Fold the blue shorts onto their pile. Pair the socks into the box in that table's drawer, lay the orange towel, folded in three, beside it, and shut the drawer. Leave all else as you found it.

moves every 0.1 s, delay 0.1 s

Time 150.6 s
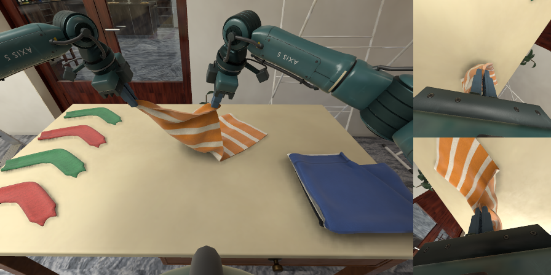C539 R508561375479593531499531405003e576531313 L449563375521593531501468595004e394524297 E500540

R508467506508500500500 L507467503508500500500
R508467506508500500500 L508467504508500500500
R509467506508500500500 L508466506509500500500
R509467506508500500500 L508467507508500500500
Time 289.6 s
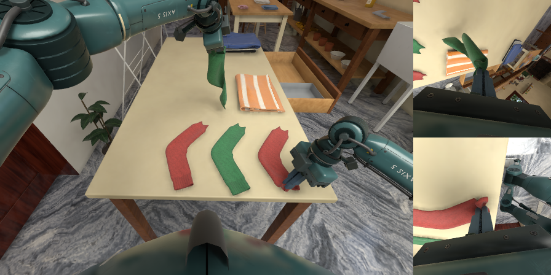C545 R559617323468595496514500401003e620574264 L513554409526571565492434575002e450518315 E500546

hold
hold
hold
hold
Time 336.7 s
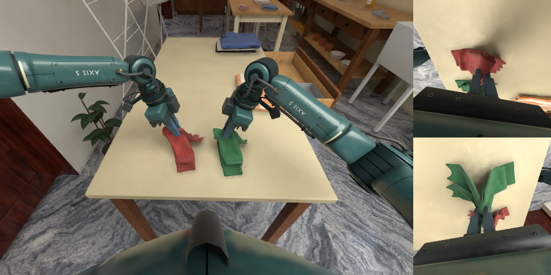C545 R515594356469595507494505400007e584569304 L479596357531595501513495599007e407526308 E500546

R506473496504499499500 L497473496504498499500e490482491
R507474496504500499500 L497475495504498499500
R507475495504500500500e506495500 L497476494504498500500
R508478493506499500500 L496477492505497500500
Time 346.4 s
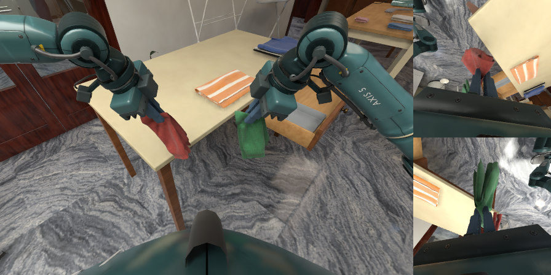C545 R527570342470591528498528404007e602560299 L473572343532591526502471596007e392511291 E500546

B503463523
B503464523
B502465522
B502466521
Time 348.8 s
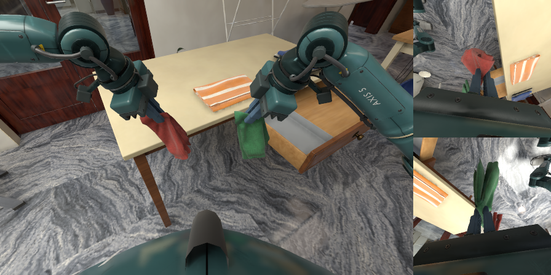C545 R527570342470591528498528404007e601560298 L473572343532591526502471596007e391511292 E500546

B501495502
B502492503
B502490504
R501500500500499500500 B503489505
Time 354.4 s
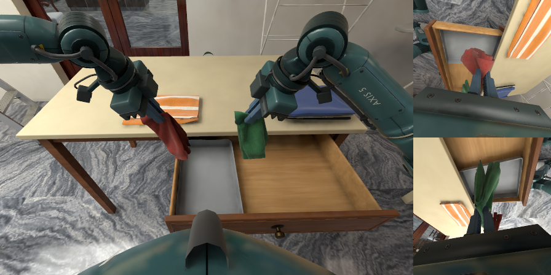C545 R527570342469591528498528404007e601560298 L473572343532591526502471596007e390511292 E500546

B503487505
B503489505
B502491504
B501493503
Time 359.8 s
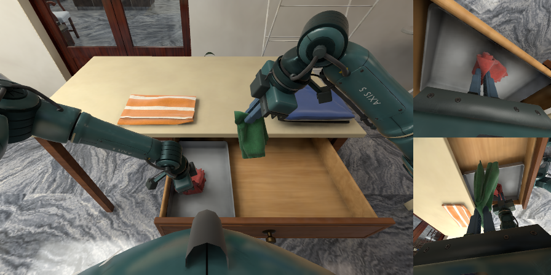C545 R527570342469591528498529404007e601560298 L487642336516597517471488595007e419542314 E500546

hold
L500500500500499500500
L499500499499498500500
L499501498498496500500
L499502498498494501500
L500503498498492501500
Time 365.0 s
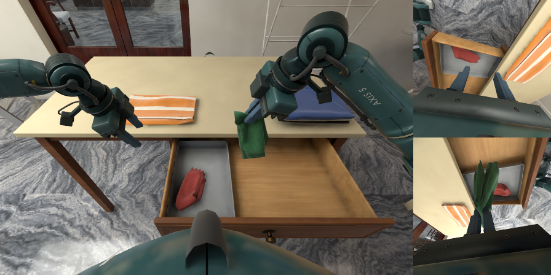C545 R527570342469591528498528404007e601560298 L454589345528594522490480598054e382521286 E500546

L500500500
hold
hold
R497502503500499500500
R494504506501498501500
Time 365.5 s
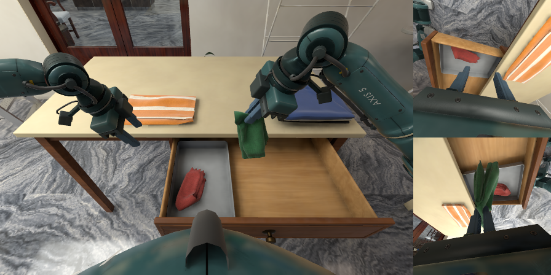C545 R526570343469591528499529404007e600560299 L453589345528594522490480598054e381521286 E500546

R491507510501497501500
R489509512502496502500
R487512515502496502500
R485514517503495503500
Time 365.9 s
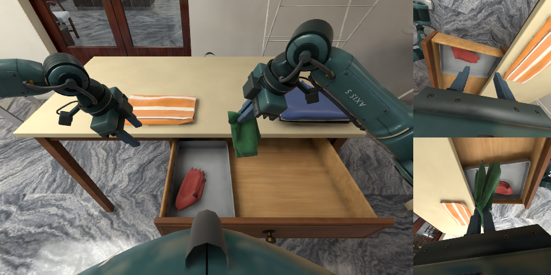C545 R523573347466590528502530405007e598562299 L453589345528594522490480598054e382521286 E500546

R484517518503494503500
R485518517503494503500
R486518515503494502500
R487519515503494502500
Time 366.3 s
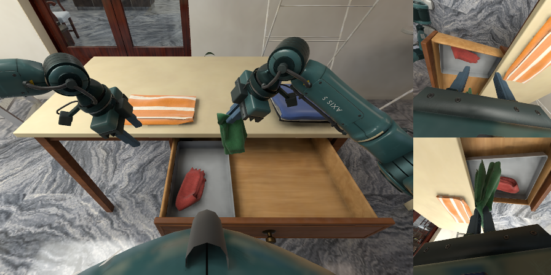C545 R515581355460587528510534407007e593566301 L453589345528594522490480598054e382521286 E500546

R487520515503495503500
R489521514502495503500
R489522513502495503500
R489524514502495502500
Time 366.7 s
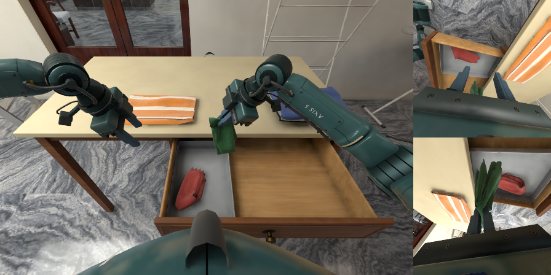C545 R510590362454585527516538409007e590570301 L453589345528594522490480598054e382521286 E500546

R490524513501496502500
R491525512501496502500
R494526508502496502500
R496526505502496502500
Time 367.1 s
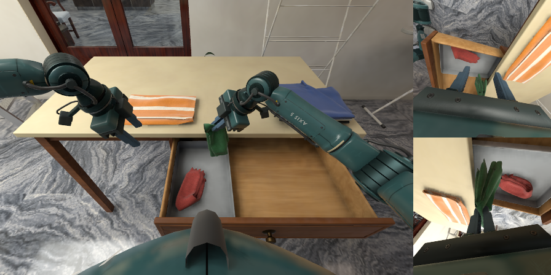C545 R506601366450583525521540411007e586574300 L453589345528594522490480598054e382521286 E500546

R499526499501497501500
R500526493500498501500
R501526488500498500500
R502525486
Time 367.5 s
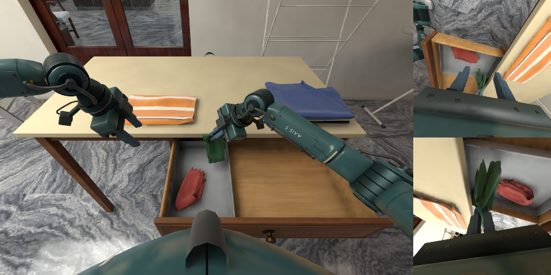C545 R506612364448582524524541412007e586578297 L453589345528594522490480598054e382521286 E500546

R502523483499499498500
R502521481497500497500
R502518479496500496500e502509492
R503518477496499496500 Le501496500
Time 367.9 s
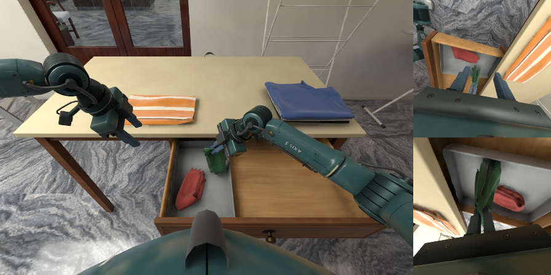C545 R507622357452585521526537411007e588582293 L453589345528594522490480598054e382521286 E500546

R503518477496499495500
R503519478496500495500
R502520478494499494500
R502520479492498493500
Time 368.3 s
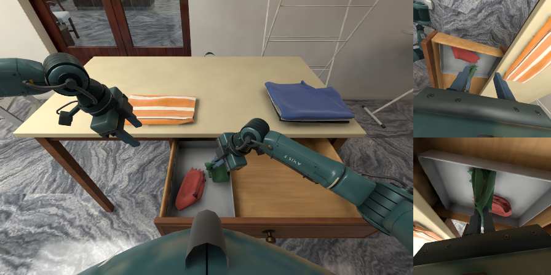C545 R508630347458590515529529409007e589585290 L453589345528594522490480598054e382520286 E500546

R502519480491498493500
R502519480491499493500
R502518483493499493500
R502515486494499494500
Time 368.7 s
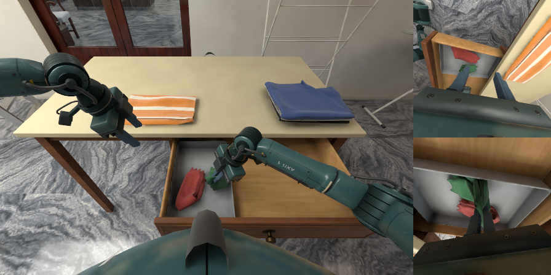C545 R509638339467594503533514407007e586586290 L453589345528594522490480598054e382520286 E500546

R501511490495499496500
R501508493497499497500
R501504496
R501501498499500500500
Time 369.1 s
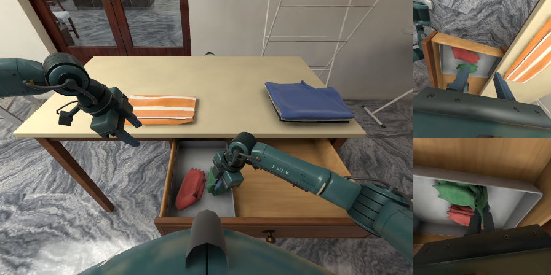C545 R509641336471596498534508406007e585586291 L453589345528594522490480598054e382520286 E500546

hold
R500500501
hold
hold
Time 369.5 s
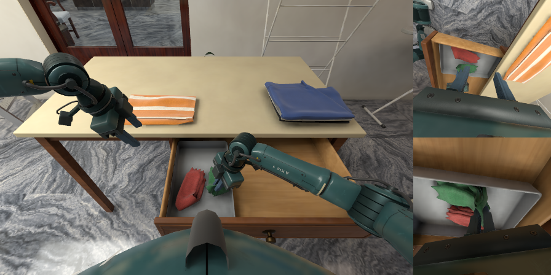C545 R509642336471596497534508406007e585586291 L453589345528594522490480598054e382520286 E500546

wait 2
R500501499500499499500
R499501497
R498502496500498498500
R498503495499497498500
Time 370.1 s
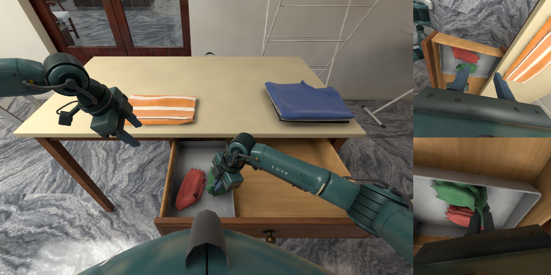C545 R509642335473596497536507407007e584586291 L453589345528594522490480598054e382520286 E500546

R498503495499497498500
R498502495499497498500
R498502495500497497500
R498502495499497497500
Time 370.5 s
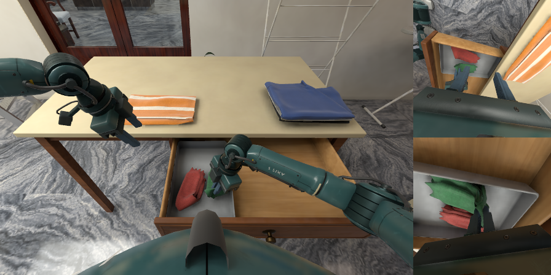C545 R508643333476597495540505408007e583586292 L453589345528594522490480598054e382520286 E500546

R498503495499497498500
R498503496499497499500
R498502496500498499500
hold
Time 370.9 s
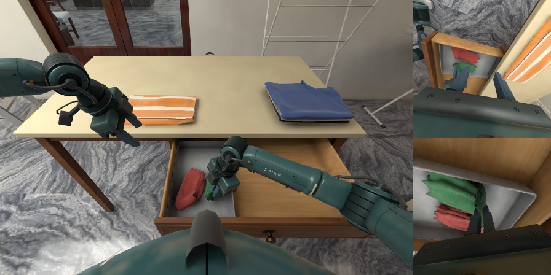C545 R507644331479598493543503410007e582587292 L453589345528594522490480598054e382520286 E500546

hold
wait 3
R500500500500500500505
hold
R501499499500500500514
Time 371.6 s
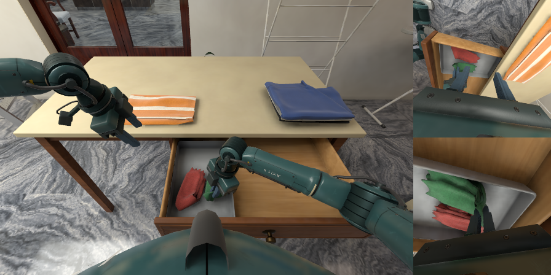C545 R507644331479598494543503410012e582587292 L453589345528594522490480598054e382520286 E500546

R501498499
R500498499499500500517
R500499499
R500499499500500500517
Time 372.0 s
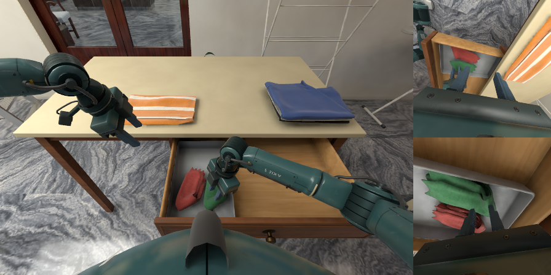C545 R507643331479598493543503410038e582586292 L453589345528594522490480598054e382520286 E500546

R501499499
R501499499
hold
hold
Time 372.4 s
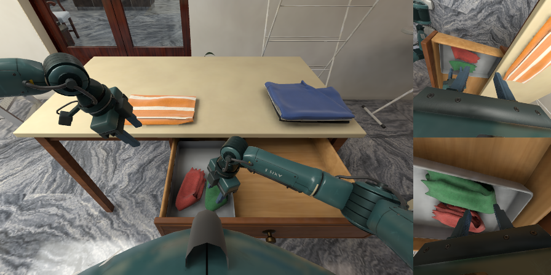C545 R508643330479598493543503410050e582586292 L453589345528594522490480598054e382520286 E500546

R501494499
R501488498500500499504
R502481498
R503477498500501500500
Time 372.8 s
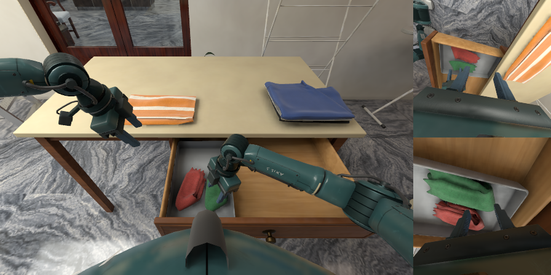C545 R508639329480598493543503410054e583585293 L453589345528594522490480598054e382520286 E500546

R505470500500503501500
R507465501500504502500
R509462504501505503500e513491500
R510462506502506503500e513491500
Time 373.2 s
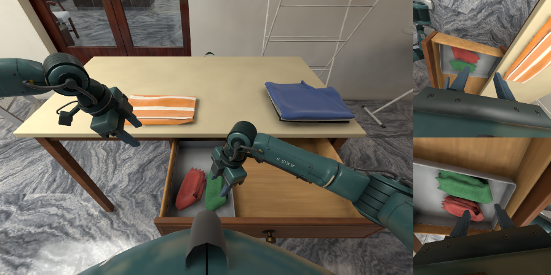C545 R511626329477597495539504408054e587582294 L453589345528594522490480598054e382520286 E500546

R512465507502507503500e513490501
R513467508502507502500e513489501
R515468510502508502500
R516469512503510502500
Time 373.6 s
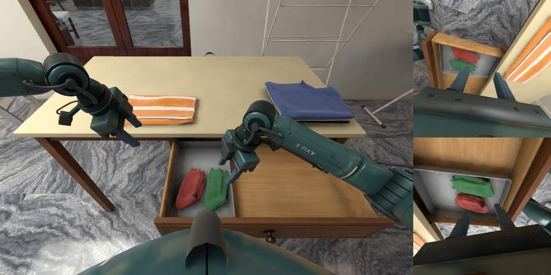C545 R516611332473596501529509405054e593578294 L453589345528594522490480598054e382521286 E500546

R517471514503510502500
R518472517503510502500
R520473519503510501500
R522474521504510501500
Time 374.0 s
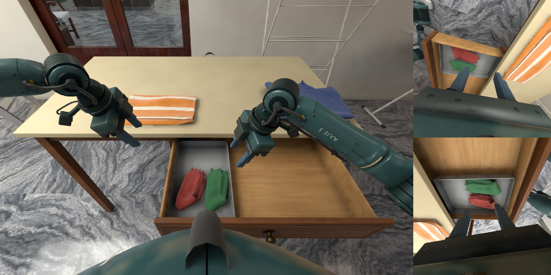C545 R524597340471595511513515402054e599571294 L453589345528594522490480598054e382520286 E500546

R521479519503509501500
R517484517502507501500
R513488513502505501500
R509491510502504501500
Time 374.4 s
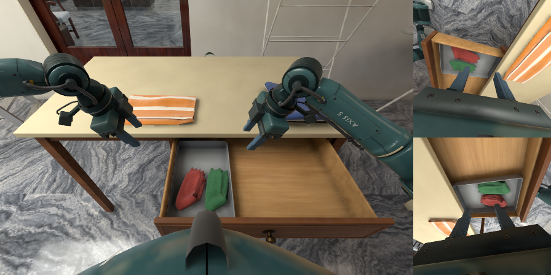C545 R532590346471594517502518402054e602568293 L453589345528594522490480598054e382520286 E500546

R505495506
R502499502
hold
hold
hold
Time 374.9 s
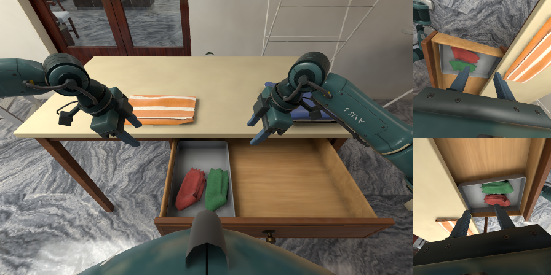C545 R533589348471594519500520402054e603567293 L453589345528594522490480598054e382520286 E500546

hold
B500501500
B502505500
B503511500
B505517501
B507522501
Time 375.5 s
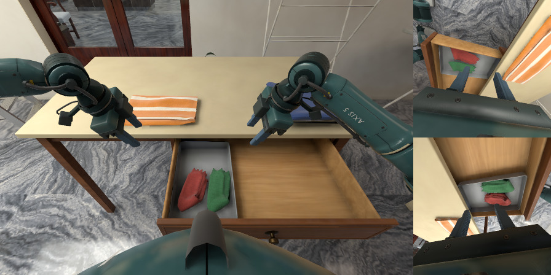C545 R533589348471594519500520402054e604567293 L453589345527594522490480598054e382520285 E500546

B508527501
B509530500
B510533500
B511535501
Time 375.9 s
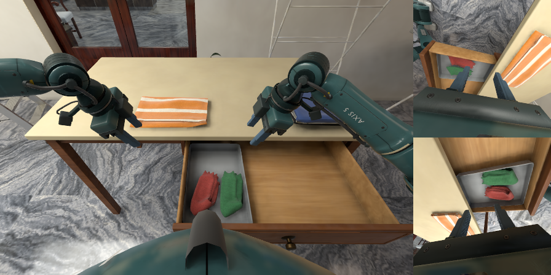C545 R533589348471594519500520402054e603567293 L453589345528594522490480598054e382520286 E500546

B511537501
B511537501
B511536501
B510534501
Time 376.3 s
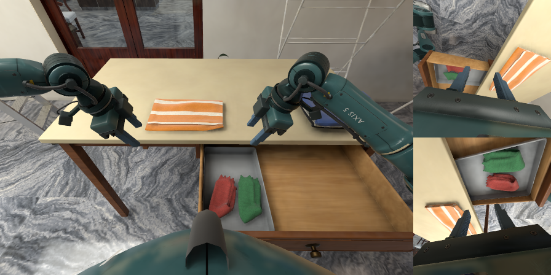C545 R533589348471594519500520402054e603567293 L453589345528594522490480598054e382520286 E500546

B509532501
B509529501
B508524500
B506519500
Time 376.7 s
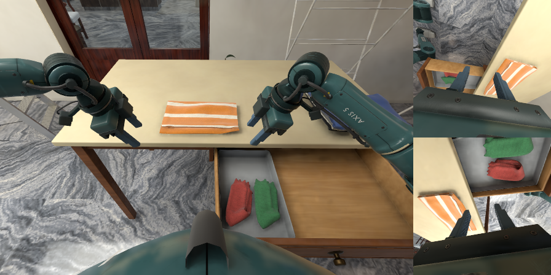C545 R534589348471594519500520402054e604567293 L454589345528594522490480598054e382520286 E500546

B504514500
B502509501
hold
hold
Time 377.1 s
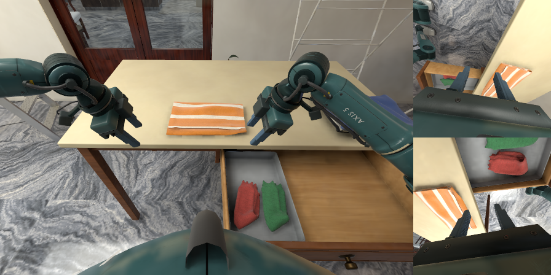C545 R534589348471594519500520402054e603567293 L454589345528594522490480598054e382520286 E500546

hold
hold
hold
R500500505 L503500505
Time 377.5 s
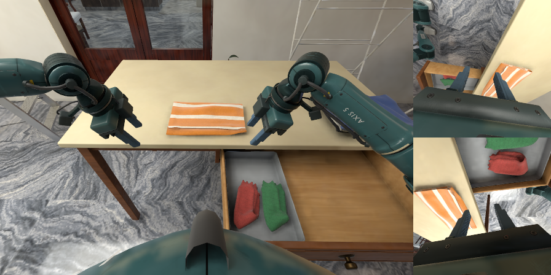C545 R533589348471594519500520402054e603567293 L453589345528594522490480598054e382520286 E500546

R500500510499500500500 L506500512499501500500
R500501516498500500500 L509501519498502500500
R499502520497500500500 L511502524497503500500
R499503525497500500500 L514504530496503500500
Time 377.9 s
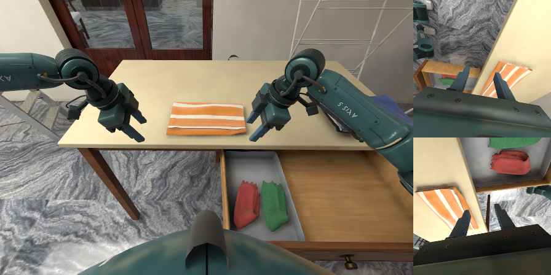C545 R533589354471594516500517401054e600566296 L457589352528594519493483598054e387521292 E500546

R498505528496500500500 L516506534496503500500
R498507530496501500500 L516508534496504500500
R498508529497501500497 L514509532497504499497
R498509528497500500500 L514510531497504499500
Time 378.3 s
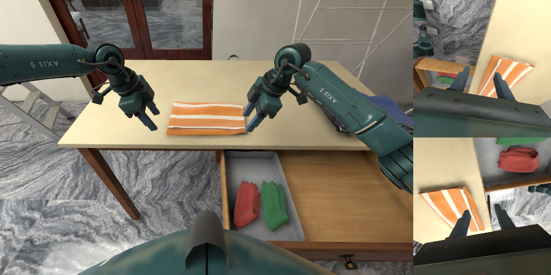C545 R533591366471595511499511401051e592563303 L464592366529595511498489599053e400524304 E500546

R497511527496500500500 L513512530496503500500
R497516526496500500500 L512516529496502500500
R497519524496501500500 L510520526496500500500
R496521521496501500500 L508523521496500500500
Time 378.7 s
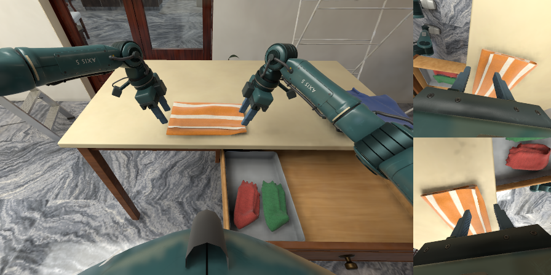C545 R532598377470595504499504400051e581560309 L469599378530595503501496600051e415532312 E500546

R496521517497500500500 L507522517497500500500
R497518512498500500500 L504517513498499501500
R498513508 L503512508
R499507504 L501507504500500500500
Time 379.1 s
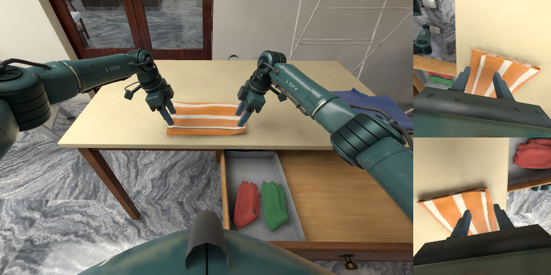C545 R530605383470595500499500400051e572558312 L472607383529596500501500600051e426539316 E500546

R500502502500500499500
hold
R500500500500500500500
L500500500
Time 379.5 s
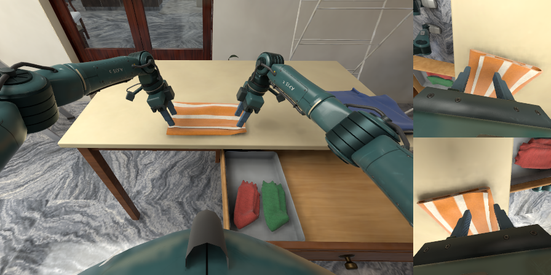C545 R530606383471596500499500400051e571558312 L472608384530595500501500600051e427539316 E500546

hold
hold
R501500499
hold
hold
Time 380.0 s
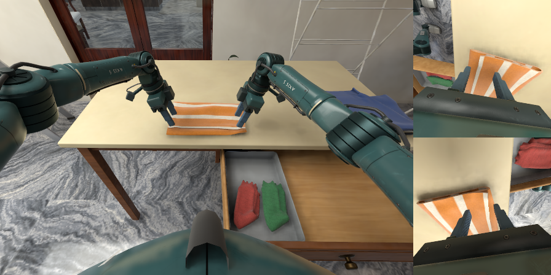C545 R530606383471596500499500400051e571558312 L472608384530595500501500600051e427539316 E500546

hold
R500503501 L501503501
R501507502 L501507502
R501512502 L503511502
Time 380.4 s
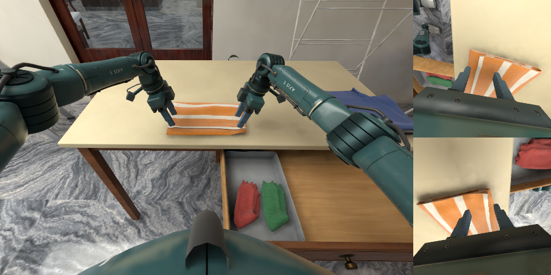C545 R531607383470596500499500400051e571559312 L472609384530595500501500600051e428540316 E500546

R502514503 L503513503
R502512503 L503512503
R502509502 L502509502
R500505501 L501504501
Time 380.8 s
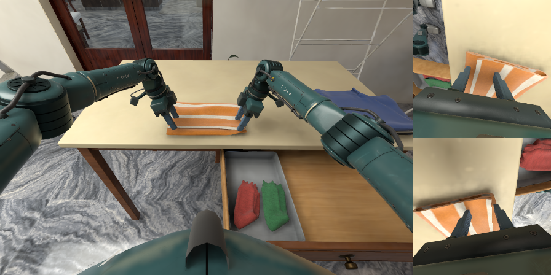C545 R531612384470596500499500400051e569559312 L473614385530595500501500600051e431543316 E500546

L500502500
hold
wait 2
R500501500 L500501500
R500502500 L501503500
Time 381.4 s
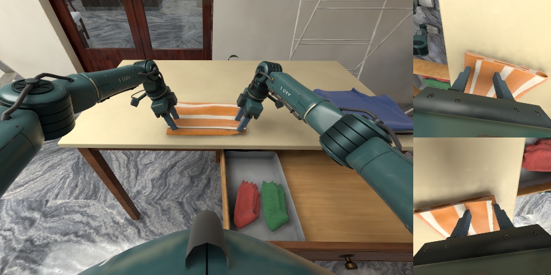C545 R531612385471596500499500400051e569559312 L473614385530595500501500600051e432544316 E500546

R499503500 L502504500
R499504500 L502504500
R499503500 L501503501
R499502500500500500496 L501504501500500500496
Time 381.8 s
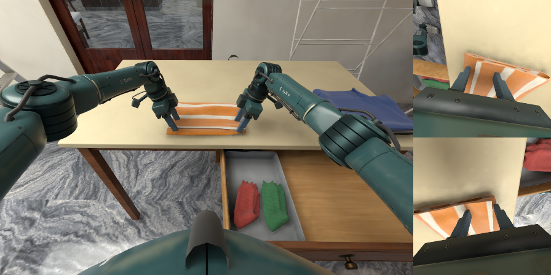C545 R531613385470596500499500400051e568560312 L474616385530595500501500600051e432545317 E500546

R499502500 L501504500
R499503499 L501504500
hold
R500503500499500500495 L501503499499500500495
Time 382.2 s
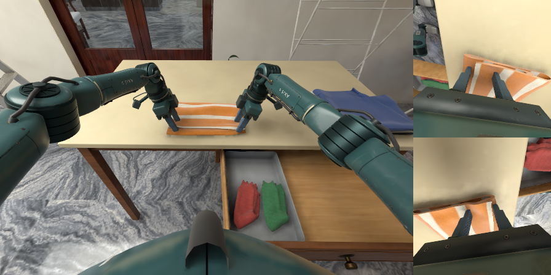C545 R531614385471596501499500400047e568560312 L474617386530595500501500600047e434546317 E500546

L501504499
R500503500 L501504499
R500504499
R500504500500500500495 L501504499499500500495
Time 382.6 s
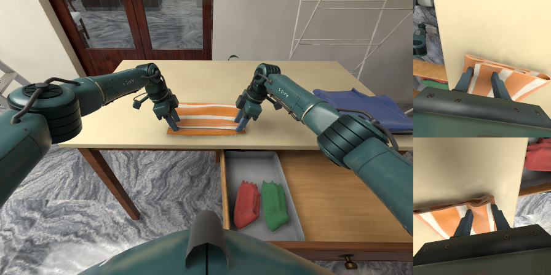C545 R531614385470596500499500400043e567560312 L474617386530595500501500600042e434546317 E500546

hold
L501505498
R500504499
R500504499499500500495 L501504499499500500495
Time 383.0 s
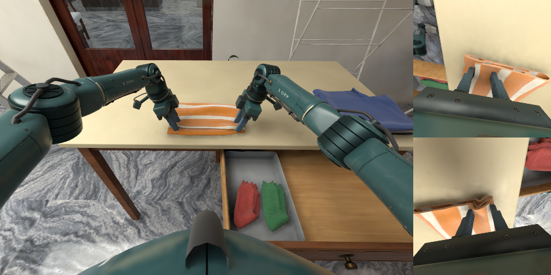C545 R530614385470596501499501400038e568560312 L474617386530595500500500600038e434546317 E500546

hold
R500504499499500500495 L501505498499501500495
hold
R501505499499500500495 L501505498499500500495
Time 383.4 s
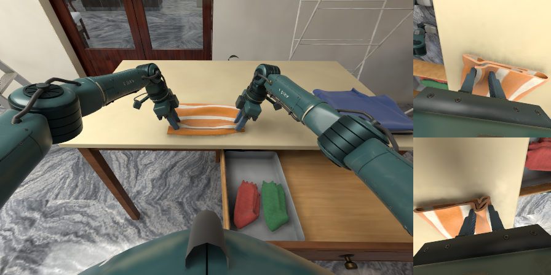C545 R530614385470595501499501400029e568560312 L474617386530595500501499600029e434546317 E500546

hold
hold
hold
R501505499499500500494 L500505498499501501494
hold
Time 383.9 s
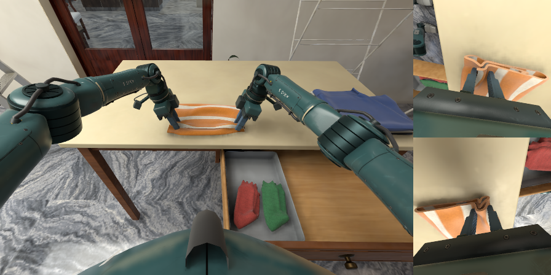C545 R530614385470595501499501400021e568560312 L474617386530595501500499600020e434546317 E500546

R501505499499500500494 L500505498498500500495
hold
R501505499499500499493 L500506499499500500494
hold
